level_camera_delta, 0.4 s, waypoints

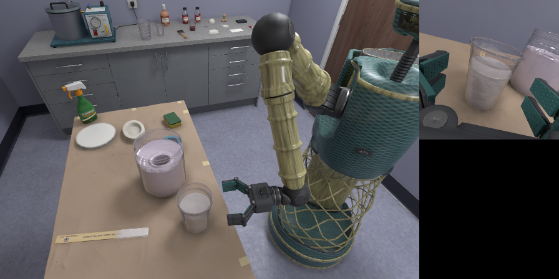R 55 663 427, -99 12 -8, -8 0 100, 112. Camera 787, 1 67 74, 100 -1 0

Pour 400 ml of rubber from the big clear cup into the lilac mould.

R464529502
